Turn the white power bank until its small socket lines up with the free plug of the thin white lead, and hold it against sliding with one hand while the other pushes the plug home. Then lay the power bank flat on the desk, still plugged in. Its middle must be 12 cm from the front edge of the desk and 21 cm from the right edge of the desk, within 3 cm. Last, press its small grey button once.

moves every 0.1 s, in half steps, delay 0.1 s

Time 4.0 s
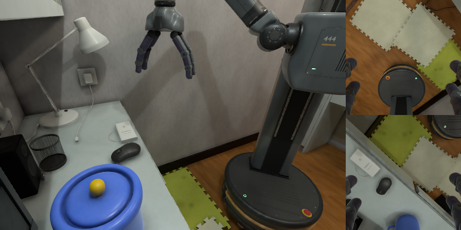C529 R496535399500600500595500469151t522413676i522587676m478587676r478413676e550456489 L621547315500600500405500532151t522588676i522412676m478412676r478588676e723496339

hold
Le501488503
Le503468508
Le502456512
Le501456513
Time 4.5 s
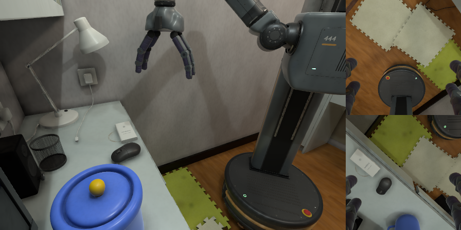C529 R496535398500600500595500469151t522413676i522587676m478587676r478413676e550456489 L621547315500600500405500532151t522588676i522412676m478412676r478588676e723490341

Le500454515
Le500454517
Le497454518
Le494456519
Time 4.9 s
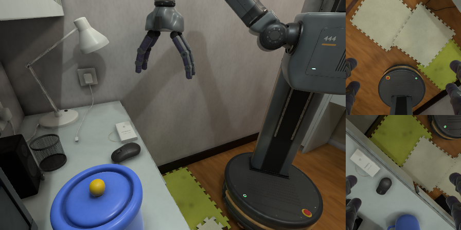C529 R496535398500600500595500469151t522413676i522587676m478587676r478413676e550456489 L621547315500600500405500532151t522588676i522412676m478412676r478588676e722480345

Le494456521
Le493456523
Rt500501500i500499500m500499500r500501500 Lt500499500i500501500m500501500r500499500e490458524
R492510503502496501500t500509500i500491500m500491500r500509500e487518506 L481506516503500508500t500491500i500509500m500509500r500491500
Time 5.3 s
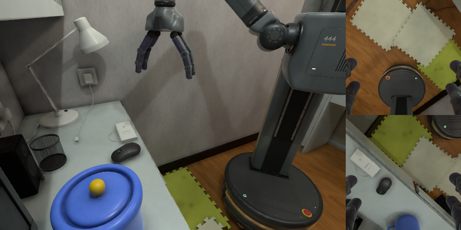C529 R496535398500600500595500469151t522413676i522587676m478587676r478413676e550456489 L621547315500600500405500532151t522587676i522413676m478413676r478587676e720470350

R477528508502488501500t500512500i500488500m500488500r500512500e469538507 L449518540509502521500t500488500i500512500m500512500r500488500
R468542511504484500500t500511500i500489500m500489500r500511500e469536502 L431526554510502528500t500489500i500511500m500511500r500489500
R465546512504484500500t500508499i500489499m500489499r500510499 L425528556512502529500t500492500i500511500m500511500r500489500
R467544512504484502500t500505500i500489500m500489500r500511500 L427528559514502529500t500495500i500511500m500511500r500489500
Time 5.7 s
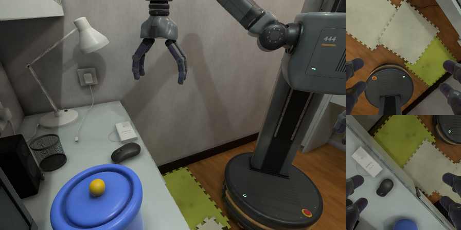C529 R490543401500600503598500479127t522426676i522573676m478573676r478427676e544463490 L606552326483598507407481532128t522574676i522427676m478427676r478574676e720475347

R469542511506484502500t500505500i500489500m500489500r500511500 L429528558513502531500t500495500i500511500m500511500r500489500
R469542511506484500500t500506500i500488500m500488500r500512500 L429526558511502531500t500494500i500511500m500511500r500489500
R468542511504482502500t500508500i500489500m500489500r500511500 L427528559511502531500t500493500i500511500m500511500r500489500
R465544512504482502500t500508500i500490500m500490500r500510500 L424530560513502531500t500492500i500511500m500511500r500489500e492546484
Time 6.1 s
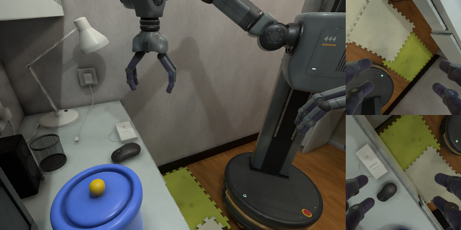C529 R482553403499600506600501492105t522434676i522558676m478558676r478441676e539468487 L589558339462591516414459531107t522566676i522440676m478440676r478560676e719484343

R467542512506484502500t500509500i500495500m500495500r500505500 L425528558513502531500t500492500i500511500m500511500r500489500e487550484
R468542511506484502500t500509500i500497500m500497500r500503500 L427528559513502531500t500491500i500512500m500512500r500488500e485558483
R468540509504484502500t500498500 L427530559513502531500t500491500i500512500m500512500r500488500e483564484
R468542511504484502500t500506500i500485499m500485499r500516499 L427530559512502533500t500491500i500512500m500512500r500488500e477570487
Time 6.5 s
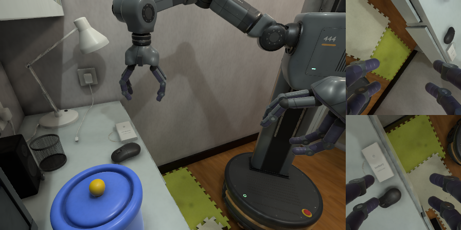C529 R475563406498599510600502505091t522443676i522553676m478553676r478446676e535473484 L572564352444578526426438527082t522555676i522454676m478454676r478546676e714495340

R467544512504484502500t500502500i500499500m500499500r500501500 L425528558512502533500t500491500i500512500m500512500r500488500
R467544512504484502500t500505500 L427530559511502531500t500489500i500512500m500512500r500488500
R468542511504484502500t500502500 L427530559511502531500t500488500i500506500m500506500r500490500
R469542511506482502500 L424530560513502531500t500488500i500506500m500506500r500494500
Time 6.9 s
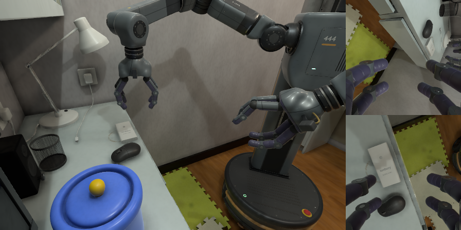C529 R467573409496599513598501518085t522446676i522551676m478551676r478449676e532479482 L554570365428561533443421522056t522542676i522467676m478467676r478532676e707513338

R468542511506482502500 L425532558513500531500t500488500i500504500m500504500r500496500
R467542512504484502500 L425530558512500533500t500496499i500507498m500507498r500493498
R468542511504484502500 L424530560512500533500t500487496i500521493m500521493r500480493
R468542511504484502500 L427532559511500531500t500496499i500504499m500504499r500496499
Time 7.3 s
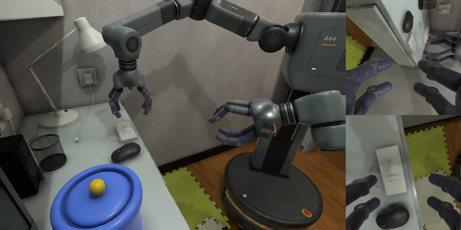C529 R460582411494599516595501531085t522447676i522552676m478552676r478448676e528485479 L537576378417540540463408515036t522531675i522476674m478476674r478523674e697540344

R469540511504484502500 L427530557511500531500t500489498i500511497m500511497r500490497e452624569
R469540511504484502500 L428530555512500529500t500503502i500492503m500492503r500509503e449616583
R470540509504484502500 L430528556512500529500t500503502i500491503m500491503r500510503e446612601
R475532509504488502500 L430530556512500529500
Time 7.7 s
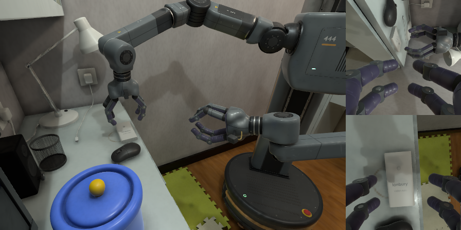C529 R453592414492598518590500543085t522447676i522552676m478552676r478448676e526492476 L520582391412518544483402507031t522527675i522477675m478477675r478523675e685565362

R487516506 L428530555512500529500
L449522540509498521500e449546594
L482508518503498510500
hold
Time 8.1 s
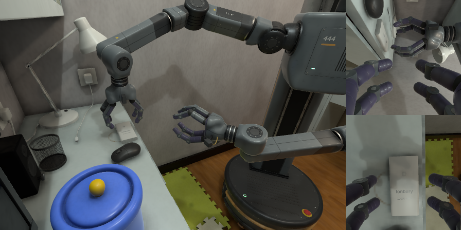C529 R451594415491598518590500545085t522447676i522552676m478552676r478448676e525493475 L510586399411503545498400501038t522529676i522472676m478472676r478528676e674575380

R503496497
L500500500
R499506502494500498500t500501500i500499500m500499500r500501500
R500520504484500491500
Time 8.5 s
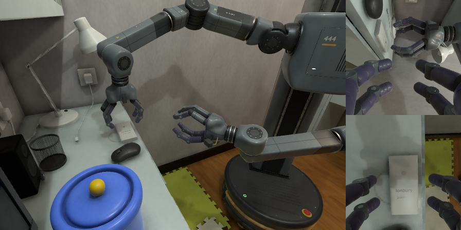C529 R451594414492598517590500545085t522447676i522552676m478552676r478448676e525493476 L510586399410502545498400501038t522529676i522472676m478472676r478528676e675575381

R502534505475500488500
R501542503477498488500
R500542500483498493500
R500538500493500497500
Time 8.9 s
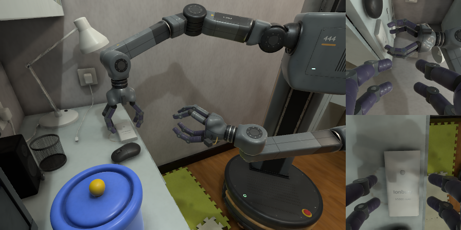C529 R451603415500600501589500545084t522448676i522551676m478551676r478448676e525501482 L510586399410503544498400501038t522529676i522472676m478472676r478528676e675575381

R501528498
R502514501
hold
hold
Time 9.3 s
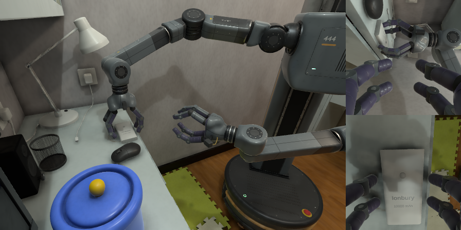C529 R451607414500600500589500545084t522448676i522551676m478551676r478448676e525504482 L510586399410503544498400501038t522529676i522472676m478472676r478528676e675575381

Rt500507500i500493500m500493500r500507500
R500500500t500512500i500488500m500488500r500512500
R500500500t500512500i500488500m500488500r500512500
Rt500503500i500498500m500498500r500502500
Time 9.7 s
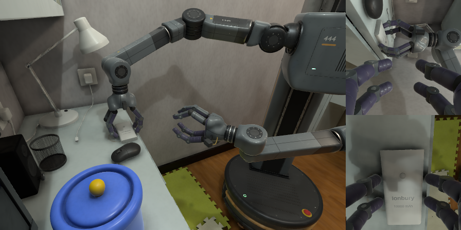C529 R451607414500600500589500545065t522458676i522542676m478542676r478457676e525504482 L510586399410503544498400501038t522529676i522472676m478472676r478528676e675575381

Rt500510498i500485497m500485497r500515497
Rt500522494i500468491m500468491r500532491
Rt500533489i500454483m500454483r500546483
hold
Rt500531490m500456484r500544484
Rt500530491
hold
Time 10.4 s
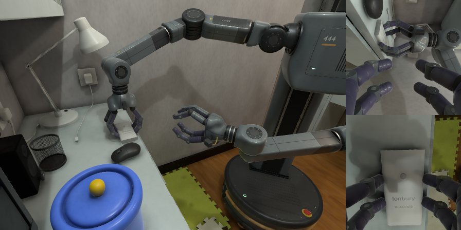C529 R451607414500600500589500545061t522460675i522541675m478540675r478460675e525504482 L510586399410503544498400501038t522529676i522472676m478472676r478528676e675575381

hold
hold
hold
R503494499
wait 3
R516472492
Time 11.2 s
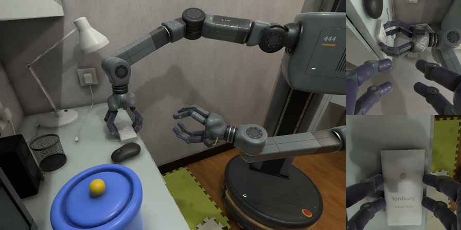C529 R452607414500600500589500545061t522460675i522541675m478540675r478460675e525504482 L510586399410503544498400501038t522529676i522472676m478472676r478528676e675575381

R533446483
R543436485500496500500
R548448489500490500500
R548460494498480499500
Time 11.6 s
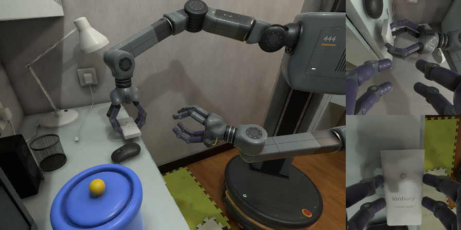C529 R459596411499600500588500547061t522460675i522541675m478540675r478460675e528491484 L510585399410502544498400501038t522529676i522472676m478472676r478528676e675575381

R548470498499470497500
R550474499501466498500
R553474498501464498500
R555472498500464500500
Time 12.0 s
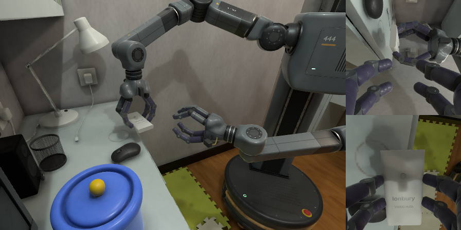C529 R470590411500600500575500566061t522460675i522541675m478540675r478460675e532483488 L510586399410502545498400501038t522529676i522472676m478472676r478528676e675575381

R554472500500466500500
R554474500501466498500
R553474498501466498500
R552480495501472498500
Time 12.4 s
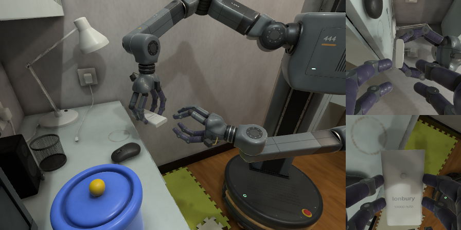C529 R482585411499600500554501584061t522460675i522541675m478540675r478460675e537476493 L510586399410502545498400501038t522529676i522472676m478472676r478528676e675575381

R547484491501482498500
R529492492501492498500
R510496497
hold
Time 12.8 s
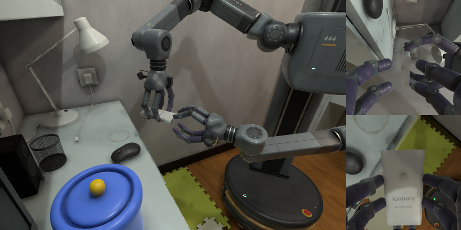C529 R490582409500600500544500590061t522460675i522541675m478540675r478460675e538474494 L510585399410502544498400501038t522529676i522472676m478472676r478528676e675575381

hold
hold
hold
hold
R500500500
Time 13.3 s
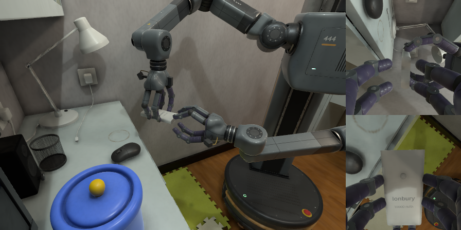C529 R490582409500600500544500590061t522460675i522541675m478540675r478460675e538474494 L510586399410503544498400501038t522529676i522472676m478472676r478528676e675575381

hold
hold
hold
hold
Le502490486
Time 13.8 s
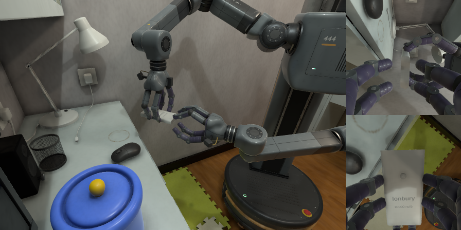C529 R489582409500600500544500590061t522460675i522541675m478540675r478460675e538474494 L510586399410503544498400501038t522529676i522472676m478472676r478528676e675575381

Le502482475
Le501482477
Le502484479
Le502482479
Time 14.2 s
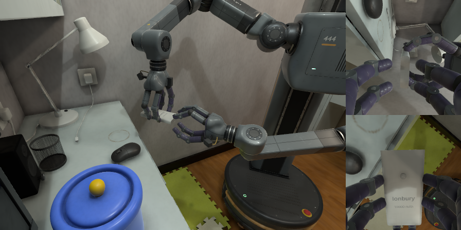C529 R489582409500600500544500590061t522460675i522541675m478540675r478460675e538474494 L510586399410502544498400501038t522529676i522472676m478472676r478528676e675571376

Le500482478
Le499482480
Le499482482
Le499480482
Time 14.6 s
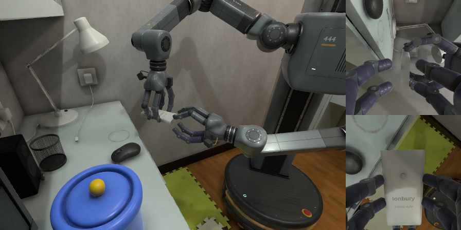C529 R489582409500600500544500590061t522460675i522541675m478540675r478460675e538474494 L510586399411502545498400501038t522529676i522472676m478472676r478528676e675567371

L497498501t500499500i500501500m500501500r500499500e497482486
L485498509t500495498i500507498m500507498r500493498e488488504
L474498517501498503500t500497500i500502500m500502500r500497500e474498522
L469496522t500494499i500508498m500508498r500492498
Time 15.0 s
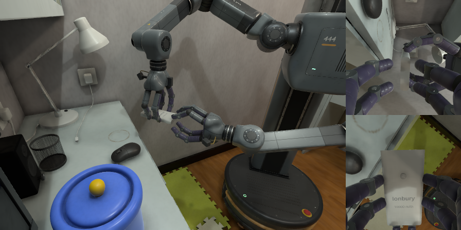C529 R489582409500600500544500590061t522460675i522541675m478540675r478460675e538474494 L506585401410501544499400500031t522526675i522476675m478476675r478524675e671565372

R502498501 L471496518501498503500t500500501i500499501m500499501r500501501
L483496510
hold
hold
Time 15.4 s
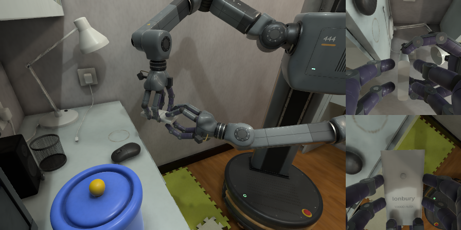C529 R490582409500600500544500590061t522460675i522541675m478540675r478460675e538474494 L502585403410500544500400500031t522525676i522475676m478475676r478525676e668565376

L500500500t500495500i500504500m500504500r500496500
Li500505500m500505500r500495500
Lt500494500i500505500m500505500r500495500
Lt500495500i500505500m500505500r500495500
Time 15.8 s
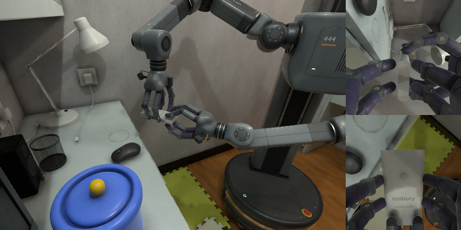C529 R490582409500600500544500590061t522460675i522541675m478540675r478460675e538474494 L502585403410500543500400500022t522520676i522479676m478479676r478521676e667565376

Lt500495500i500505500m500505500r500495500
Lt500495500i500505500m500505500r500495500
Lt500500499i500505500m500505500r500495500
Lt500498499i500502499m500502499r500498499
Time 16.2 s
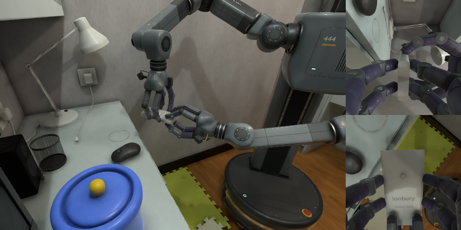C529 R490582409500600500544500590061t522460675i522540675m478540675r478460675e538474494 L502585403410500543500400500015t522517676i522484677m478483677r478517677e667565376

Lt500487494i500518492m500518492r500483492
Lt500475489i500532483m500532483r500467483
Lt500468483i500542474m500542474r500458474
Lt500470484i500541475m500541475r500459475
hold
Lr500460476
hold
R500498500t500524493i500461487m500461487r500535490
Rt500515498i500468493m500468493r500532493
Rt500496505i500495504m500495504r500504504
Rt500469505i500528505m500528505r500475505
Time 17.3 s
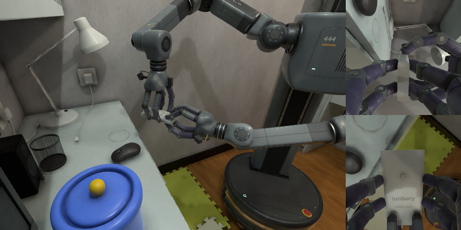C529 R490583409500600500544500590063t522458677i522540677m478540677r478458677e538474494 L502585403410500543500400500010t522514675i522485675m478485675r478514675e667565376

Rt500456499i500543500m500543500r500461500
Rt500464496r500457496
Rt500482496i500526495m500526495 L502496501
Rt500493498
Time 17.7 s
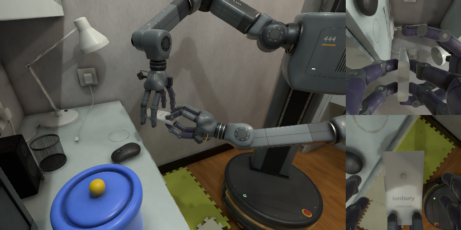C529 R489582409500600500544500590147t522416677i522582677m478582677r478416677e538474494 L502585403410501543499400500010t522514675i522485675m478485675r478514675e668565376

Rr500496499
hold
Rt500498500
Rt500500501
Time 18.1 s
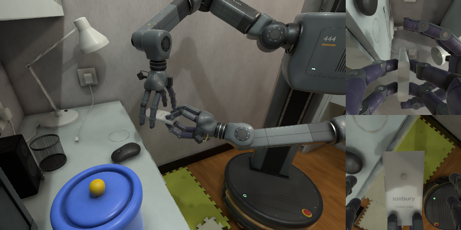C529 R490582409500600500544500590151t522412676i522588676m478587676r478412676e538474494 L502585403410501543499400500010t522514675i522485675m478485675r478514675e668565376

Rt500501500e498506506
Rt500501500e495520513
Re492530519
Re492534520
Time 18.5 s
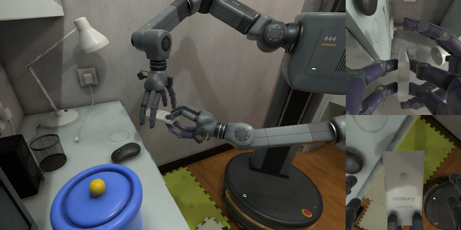C529 R490582409500600500544500590151t522412676i522588676m478588676r478412676e537478496 L502585403410501543499400500010t522514675i522485675m478485675r478514675e668565376

Re492534519
Re493534517
Re494534515
Re495532513
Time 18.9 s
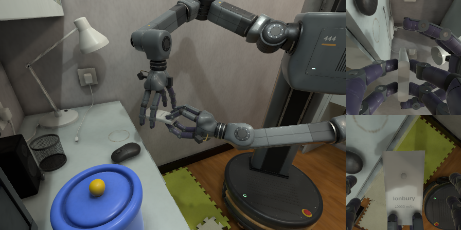C529 R490582409500600500544500590151t522412676i522588676m478588676r478412676e536486500 L502585403410501543499400500010t522514675i522485675m478485675r478514675e668565376

Re495528511
Re495530511
Re495530511
Re496528509
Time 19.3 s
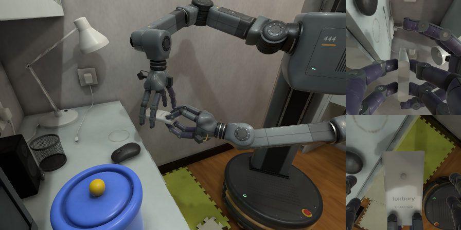C529 R490582409500600500544500590151t522412676i522588676m478588676r478412676e535492503 L502585403410501543499400500010t522514675i522485675m478485675r478514675e668565376

Re497526507
Re497528507
Re497526507
Re498524506
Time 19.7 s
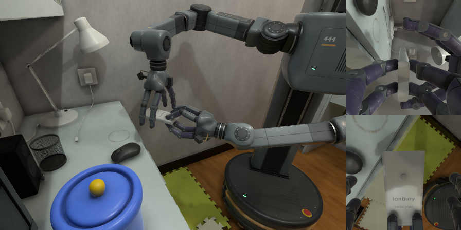C529 R489582409500600500544500590151t522412676i522588676m478588676r478412676e534498504 L502585403410501543499400500010t522514675i522485675m478485675r478514675e668565376

R502500501e497526503
Re497526503
Re498520504
Re497522501
